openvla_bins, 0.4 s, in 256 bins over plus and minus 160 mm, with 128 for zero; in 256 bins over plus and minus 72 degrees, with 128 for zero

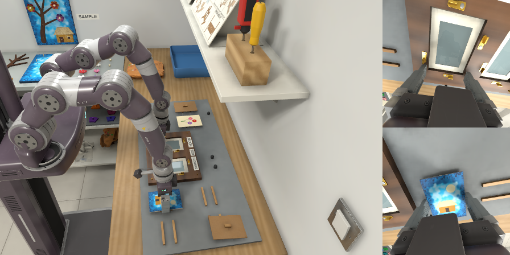R -100 265 1071, -3 78 62, 16 62 -77, 89. L -153 67 1296, -16 79 59, 17 61 -77, 94. Base. Camera 1709, 3 -78 -62

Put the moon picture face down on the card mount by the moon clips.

145 105 108 127 133 121 226 129 97 129 131 130 121 255 128 128 128
